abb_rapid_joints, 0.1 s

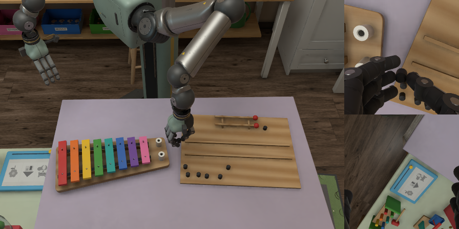R joints 131 3 -110 92 -71 41 88, 483 40 204, 0 0 -100, 0 100 0, 126, tips 0 -75 145, 23 74 147, 0 74 147, -23 74 147. L joints 34 133 -54 122 -60 24 72, 232 588 105, 3 -1 -100, -91 42 -3, 12, tips 0 15 145, 23 -11 146, 0 -15 147, -23 -11 145. Torso joints 590. Base. Camera 734 1154 1210, -39 -48 -79, -78 63 1
T_ROB_R: MoveAbsJ [131.2,2.7,-110.2,91.5,-71.0,40.7,88.3], vmax, fine, tool0;
T_ROB_R: g_MoveTo 126.1;
T_ROB_R: Set_thumb [0.0,-75.3,145.1];
T_ROB_R: Set_index [23.0,73.6,146.7];
T_ROB_R: Set_middle [0.0,73.6,146.7];
T_ROB_R: Set_ring [-23.0,73.6,146.7];
T_ROB_L: MoveAbsJ [34.3,133.4,-53.5,121.8,-60.3,24.3,72.4], vmax, fine, tool0;
T_ROB_L: g_MoveTo 12.2;
T_ROB_L: Set_thumb [0.0,14.8,144.8];
T_ROB_L: Set_index [23.0,-10.7,145.6];
T_ROB_L: Set_middle [0.0,-15.1,146.8];
T_ROB_L: Set_ring [-23.0,-11.0,145.4];
Set_torso [590.1];
Set_base [0.0,0.0,0.0];

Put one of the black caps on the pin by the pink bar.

T_ROB_L: MoveAbsJ [31.4,129.0,-44.5,125.2,-62.7,23.1,80.1], vmax, fine, tool0;
T_ROB_L: g_MoveTo 0.0;
T_ROB_L: Set_thumb [0.0,12.1,143.7];
T_ROB_L: Set_index [23.0,-10.9,145.6];
T_ROB_L: Set_middle [0.0,-9.0,145.0];
T_ROB_L: Set_ring [-23.0,-11.1,145.4];
